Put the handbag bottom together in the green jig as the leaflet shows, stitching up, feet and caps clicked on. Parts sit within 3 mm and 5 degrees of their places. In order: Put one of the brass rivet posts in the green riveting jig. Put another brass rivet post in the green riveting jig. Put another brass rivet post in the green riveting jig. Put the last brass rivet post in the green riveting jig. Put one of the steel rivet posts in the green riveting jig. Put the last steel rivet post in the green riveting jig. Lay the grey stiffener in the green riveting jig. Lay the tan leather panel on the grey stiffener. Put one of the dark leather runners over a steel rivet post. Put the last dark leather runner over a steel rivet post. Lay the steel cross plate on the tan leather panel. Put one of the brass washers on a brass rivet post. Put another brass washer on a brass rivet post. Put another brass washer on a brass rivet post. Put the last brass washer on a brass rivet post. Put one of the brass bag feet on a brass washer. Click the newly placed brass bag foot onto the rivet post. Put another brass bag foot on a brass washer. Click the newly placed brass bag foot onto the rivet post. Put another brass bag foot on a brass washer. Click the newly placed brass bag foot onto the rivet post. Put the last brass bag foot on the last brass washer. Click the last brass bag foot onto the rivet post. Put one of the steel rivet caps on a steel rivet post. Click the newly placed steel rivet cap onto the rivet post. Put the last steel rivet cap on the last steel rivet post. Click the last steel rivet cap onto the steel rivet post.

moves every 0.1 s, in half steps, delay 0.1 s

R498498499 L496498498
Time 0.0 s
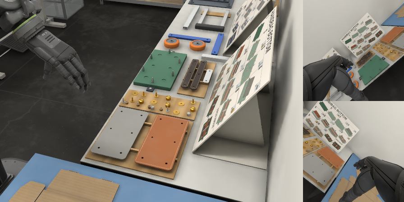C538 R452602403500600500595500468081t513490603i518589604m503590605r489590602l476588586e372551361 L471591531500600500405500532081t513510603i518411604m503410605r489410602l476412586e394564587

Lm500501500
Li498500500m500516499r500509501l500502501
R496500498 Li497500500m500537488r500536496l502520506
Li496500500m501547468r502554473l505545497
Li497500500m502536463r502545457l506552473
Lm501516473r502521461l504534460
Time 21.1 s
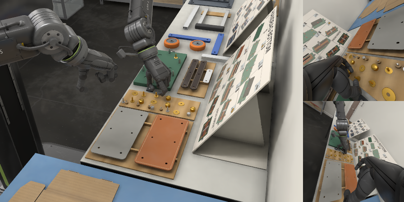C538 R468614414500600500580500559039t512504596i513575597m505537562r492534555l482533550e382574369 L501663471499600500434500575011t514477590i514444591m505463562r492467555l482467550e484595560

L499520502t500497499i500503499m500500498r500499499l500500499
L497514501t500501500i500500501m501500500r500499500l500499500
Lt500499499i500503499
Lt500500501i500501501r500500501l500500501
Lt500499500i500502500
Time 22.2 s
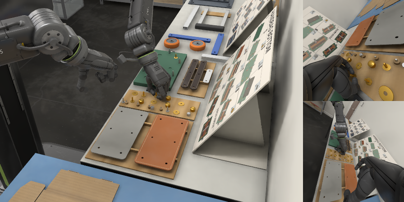C538 R468614414500600500580500559039t512504596i513575597m505537562r492534555l482533550e382574369 L501666471499600500434500575003t514472590i516449590m506463558r492466552l483467547e484597560

L499476502t500497499i500503499r500500498l500500498e502480501
L500462509501498498500m500500498r500500498
L499452518t500496499m500499498r500499498l500499498
L499454531500498500500t500498499i500502499
L501466548500498500500m499500500l500499500
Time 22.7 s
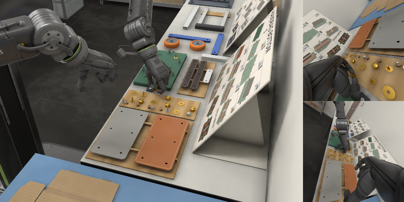C538 R468614414500600500580500559039t512504596i513575597m505537562r492534555l482533550e382574369 L502660472500600500433500574003t514472590i515450591m506463555r492466549l482466545e484593561

L502478560
L502488567500498500500t500497499i500503499m500501501
L503494570m500500501
L503496570500498500500e476492557
L503498570500496500500e473490558
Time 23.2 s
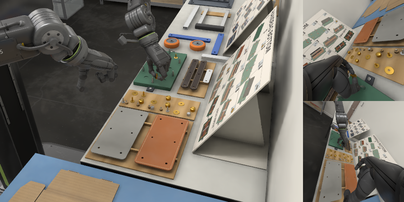C538 R468614414500600500580500559039t512504596i513575597m505537562r492534555l482533550e382574369 L502656485500600500432500573003t514472590i515450591m505463555r492465549l482466545e480590573

L501498569
L503500570
L503500570500498500500
L504500568
L501500569501498503500
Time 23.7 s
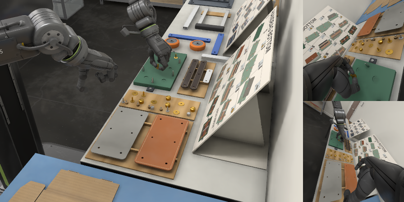C538 R468614414500600500580500559039t512504596i513575597m505537562r492534555l482533550e382574369 L503656500501600500431501572003t514472590i515450591m505463556r492465549l482466545e473589586

L501500569
L503498570500496500500
L502498567
L502498567i500502499r500500501
L502500567502498501500m500500501
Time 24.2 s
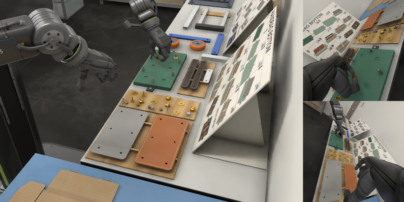C538 R468614415500600500580500559039t512504596i513575597m505537562r492534555l482533550e382574369 L504656516500600499429501571003t514472590i515450591m505463556r492465549l482466545e462589600

L503504570l500501501
L503508570500498500500t500498499
L502512567500498500500
L502518560500496500500
L502526547
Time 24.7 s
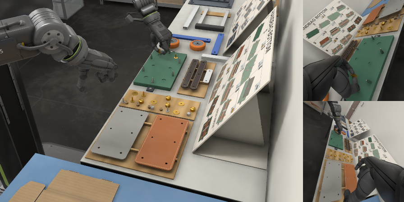C538 R468614415500600500580500559039t512504596i513575597m505537562r492534555l482533550e382574369 L505658530500600499428500570003t514472590i515450591m505463556r492465550l482467546e452590608

L501526532
L500518516
hold
hold
hold
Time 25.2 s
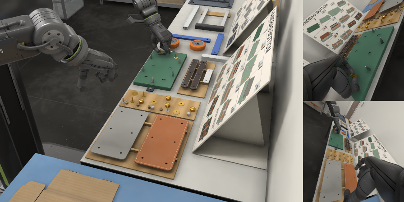C538 R468614415500600500580500559039t512504596i513575597m505537562r492534555l482533550e382574369 L505661534500600500428500569003t514472590i515450591m505463556r492465550l482467546e450591609

hold
hold
L496498498
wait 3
L497504501
L496508503
L496510503
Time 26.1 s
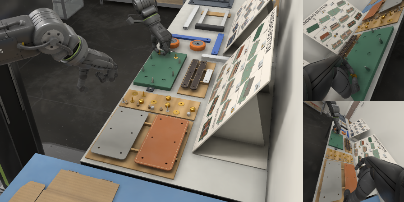C538 R468614415500600500580500559039t512504596i513575597m505537562r492534555l482533550e382574369 L505662534500600500428500569003t514472590i515450591m505463556r492465550l482467546e450591609

hold
L497504501
hold
hold
hold
hold
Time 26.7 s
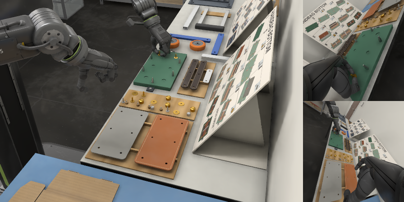C538 R468614415500600500580500559039t512504596i513575597m505537562r492534555l482533550e382574369 L505663534500600500428500569003t514472590i515450591m505463556r492465550l482467546e450592609

Lt500499500i500501500
L498500499t500501500i500499500
Lt500502500i500498500
Lt500503500i500497500
Lt500507501i499494500m500500502r500500502l500500501
Lm500500504r500501504l500500502
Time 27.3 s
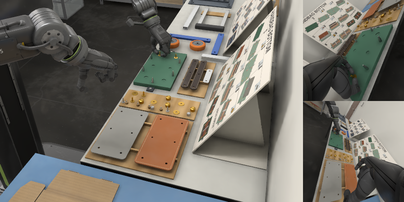C538 R468614415500600500580500559039t512504596i513575597m505537562r492534555l482533550e382574369 L505663534500600500428500569006t514474590i515447591m505463557r492465550l482467546e451592609

Lt500504500i499495500m500500504r500501504l500500502
Lt500502500m500500503
Lm500500502r500500502l501501502
Li500500501
Lm500500501l500500501
L497496501l500500501
L497482496500504500500
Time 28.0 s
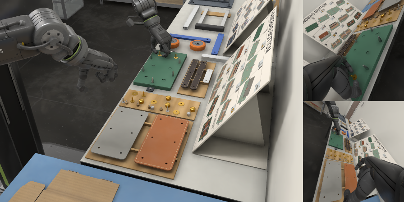C538 R468614415500600500580500559039t512504596i513575597m505537562r492534555l482533550e382574369 L505663534500600500428500569014t514479591i514442591m505463562r492466555l482467549e451592609

L495466488500508500500
L491450463500510500500
Re500500500 L483446434500510500500e536480476
L478458406500510500500
L474474388500510500500
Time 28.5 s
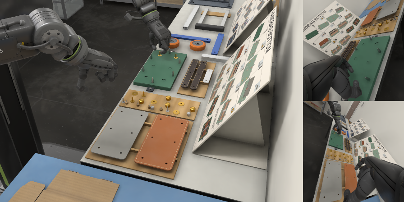C538 R468614415500600500580500559039t512504596i513575597m505537562r492534555l482533550e382574369 L503654524500600500432500573014t514479591i514442592m505463562r492466555l482467550e455589606

L472488380500512500500
L471494377500512500500
L469498376500512500500e581496405
L470498375498510499500e576498402
L470500375498510499500e570498397
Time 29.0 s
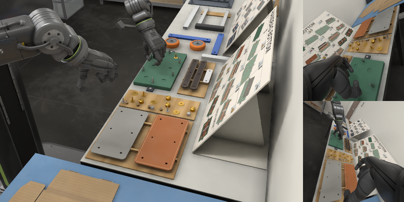C538 R468614415500600500580500559039t512504596i513575597m505537562r492534555l482533550e382574369 L497653498499600501438499579014t514479591i514442592m505463562r492466555l482467550e472588588

L469502376498510499500e562504390
L470510384498512499500e552510392
L473518394498512499500
L481528421498512499500
L487532452498510499500
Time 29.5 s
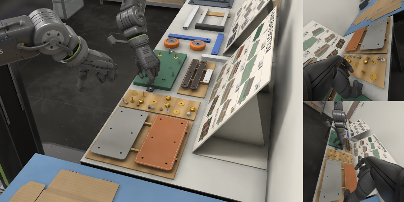C538 R468614414500600500580500559039t512504596i513575597m505537562r492534555l482533550e382574369 L492655476500600501444499583014t514479591i514442592m505463562r492466555l482467550e482589570

L494524478
hold
L498504499500502500500
L499500502
hold
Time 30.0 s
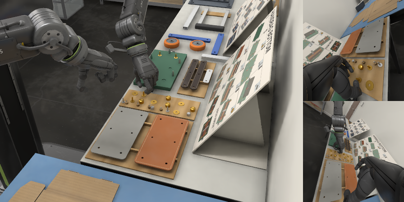C538 R468614414500600500580500559039t512504596i513575597m505537562r492534555l482533550e382574369 L491659471500600500448500585014t514479591i514442592m505463562r492466555l482467550e483592563

hold
L500512504t500498500i500501500
L500526504498500499500t500497499i500504499m500500499r500500499l500500499
L500532504t500498500i500503500m500500501r499500500l501500500
L499530502i500502499m500500501l501500500
L499520502t501497499i501503498m500500499r500500499l500500499
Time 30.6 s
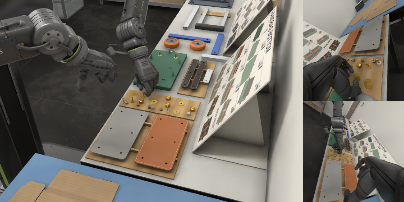C538 R468614414500600500580500559039t512504596i513575597m505537562r492534555l482533550e382574369 L491663472500600500448500585010t514477590i514445592m505463562r491466555l482467550e483595563

L497514501t500501500i500501500m501500500r501500500l500500501
Lt500499499i500503499m500500499r500500499l500499500
Lt500500501i500499501m500500501r500500501l500500501
L499500502t500498500i500501500m499500500
Lt500497499i500503499m500500498r500500498l500500498
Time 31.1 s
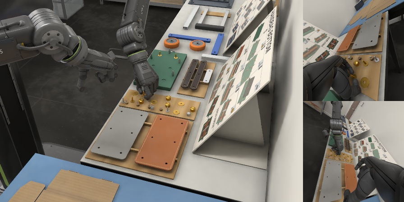C538 R468614414500600500580500559039t512504596i513575597m505537562r492534555l482533550e382574369 L491666472500600500448500585008t514475590i515447591m505463562r492466555l482467550e483596563

Lt500496499l501500498
L499494502500496500500m500500497
L499484502500488500500i500502500m500500497r500500498l501500498
L499470502500480500500t500501501i500500502m500500503r500500502l500500502
L499458502500476500500i500500501e503482495
L505456507500474500500t500498500i500502500m500500501r500500501l500500501e502480501
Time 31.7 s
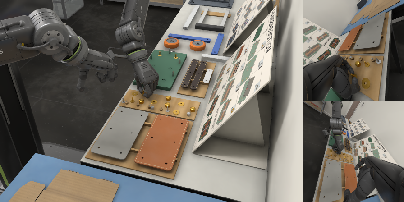C538 R468614414500600500580500559039t512504596i513575597m505537562r492534555l482533550e382574369 L491664472500600500443500582003t514472590i515450591m505464559r492466553l483467548e483596563

L513464518500474500500i500503499m500500498r500500498l500500498e499482511
L522472530500474500500t500498500i500501500m500500501r500500501l500500501e496484516
L528482536500474500500t500496501i500504501l500500501
L531488540500474500500
L526492532500478500500t500496500i500504500
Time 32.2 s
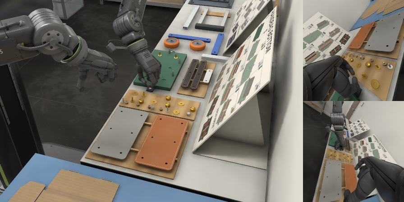C538 R468614414500600500580500559039t512504596i513575597m505537562r492534555l482533550e382574369 L495656476500600500427500568000t514469590i515453592m505464562r492466555l482467550e482592566

L516496520t500496500i501504500
Lt500496500
Lt500496500
Lt500498498i500503498m500500499r500500499
L495498497500504500500t500498498i500504497m500500498r500500498l500500498
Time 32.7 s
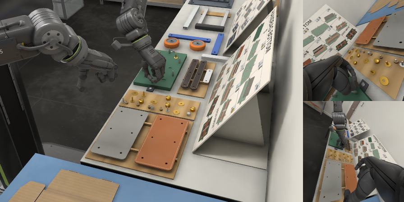C538 R468614414500600500580500559039t512504596i513575597m505537562r492534555l482533550e382574369 L498656480500600500422500562000t514465591i516456593m505464562r492466555l482467550e482592568

L486498488500516500500t501498498m500500497r500500497
L477500476500528500500r500500498
L467504464500536500500t501503500i500497500m499500500r499500500l501500500
L465508460500538500500t500510500i499489500m500500502r500500502l500500501
L472516469498540499500t499513500i498486500
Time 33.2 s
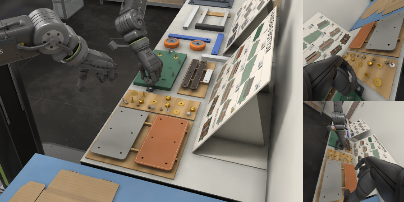C538 R468614414500600500580500559039t512504596i513575597m505537562r492534555l482533550e382574369 L494656475500600500433500574000t515467590i516455591m505464560r491467553l482467548e483592566

L481518481498534499500m500500502l500500502
L490512493498522499500t500506500r500500501
L494506499t500502500
L496502503500504500500
hold
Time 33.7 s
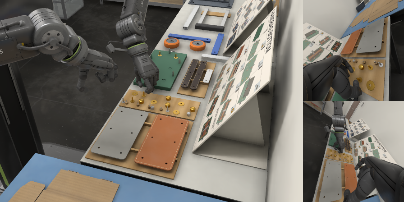C538 R468614414500600500580500559039t512504596i513575597m505537562r492534555l482533550e382574369 L491659471500600500448500585013t514479590i514442592m505464562r492467555l482467550e483593564

hold
L499512502t500499500i500502500
L499526502i500501500e501510494
L499532502t501496499i501504499m500500498r500499498l500500498
L498530499t500498500i500501500m500499500r500499500l501500500
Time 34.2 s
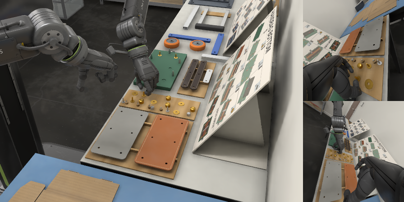C538 R468614414500600500580500559039t512504596i513575597m505537562r492534555l482533550e382574369 L491662472500600500448500585011t514478590i514444591m505464562r492466555l482467550e483594563

L497522501t500498499i500503499l500500499
L499514502t500500501i500501501m500500501r500500501l500500501
L499506502t500501500i500501500
L499502502t501497500i501504499m500500498r500500498l500500499
Lt500497499m500500497l501500498
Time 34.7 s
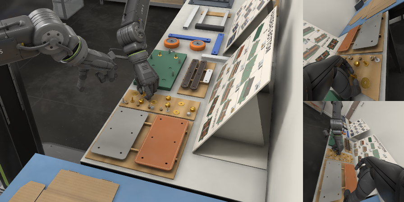C538 R468614414500600500580500559039t512504596i513575597m505537562r492534555l482533550e382574369 L491665471500600500448500585009t514476590i515446591m505463562r492466555l482467550e483596563

Lr500500497
L499498502500498500500t500497499i500503499m500500497l501500498
L499488502500490500500r500500498l500500498
L499478502500482500500t500498500i500502500m500500497r500500498l500500498
L499464502500478500500t500497500i500502500r500500498l500500498
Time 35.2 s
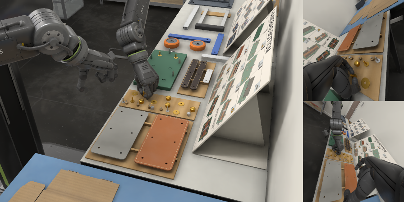C538 R468614414500600500580500559039t512504596i513575597m505537562r492534555l482533550e382574369 L491664471500600500444500583003t514473589i515450590m505463557r492466551l482467546e483596563

L500456504500476500500i500503499m500500497r500500498
L508458514500474500500t501496499r500499498l500499499
L519468524500474500500i501504499m500499498l500499499
L525478534500474500500
L529486539500474500500t500496498r499499499l500499499e494490524
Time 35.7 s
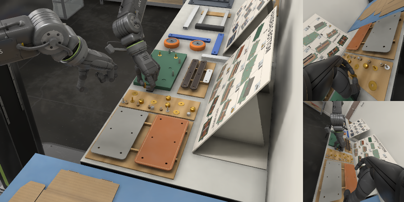C538 R468614414500600500580500559039t512504596i513575597m505537562r492534555l482533550e382574369 L494657475500600500430500571003t515472590i516450591m505463554r492465549l482466545e483594565

L533490541500474500500e494488524
L533494541501474498500t500495498i500504498
L533496541501474498500
L533500541501474498500
L533502541500474500500
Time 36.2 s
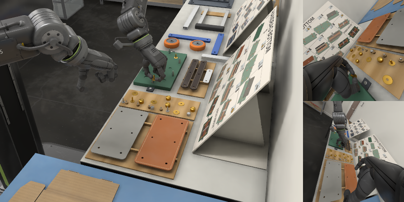C538 R468614414500600500580500559039t512504596i513575597m505537562r492534555l482533550e382574369 L501656482500600500418500558003t514472590i515450591m505462554r491464548l482465544e482593569

L533504541500474500500
L531510540500474500500
L528516536500474500500
L519522524500474500500
L508526514501476498500
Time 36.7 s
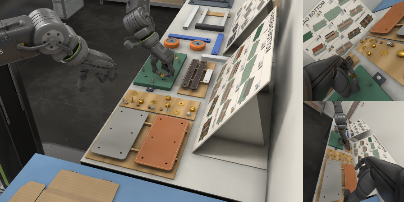C538 R468614414500600500580500559039t512504596i513575597m505537562r492534555l482533550e382574369 L507658490500600500409500541003t514472590i515450591m505462554r491464548l482465544e480594573

L502520505501482498500
hold
hold
L497500501
hold
hold
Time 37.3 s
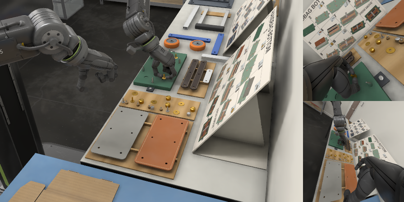C538 R468614414500600500580500559039t512504596i513575597m505537562r492534555l482533550e382574369 L508661491500600500405500532003t514472590i515450591m505462554r491464548l482465544e480597572

L497504501
L496508500
L495510502
L497508501
hold
L499500502
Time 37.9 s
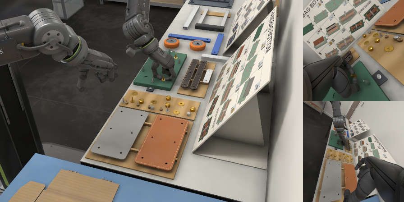C538 R468614414500600500580500559039t512504596i513575597m505537562r492534555l482533550e382574369 L508663491500600500405500532003t514472590i515450591m505462554r491464548l482465544e480598572

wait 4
L499498502
hold
hold
L499500502t500498499i500502499
Lt501500500i500501500
Lt500501500i500499500
Lt500502500i500498500
